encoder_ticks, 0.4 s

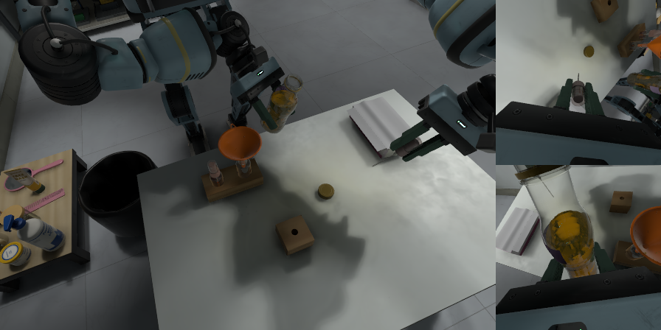R joints 107 6 -109 110 12 -81 -85, 467 96 125, 66 30 -69, 41 -91 0, 51. L joints 106 25 -56 36 87 -95 -46, 660 270 138, -23 -45 -86, -73 -51 46, 23. Torso joints 163. Base. Camera 862 -95 565, -56 14 -82, 35 93 -8
3260,2111,813,3294,2185,1128,1075,51,3254,2330,1414,2460,3034,964,1522,23,163,0,0,2048

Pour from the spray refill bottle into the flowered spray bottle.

3300,2189,888,3447,2471,1049,1018,48,3253,2330,1414,2458,3033,964,1522,13,163,0,0,2048
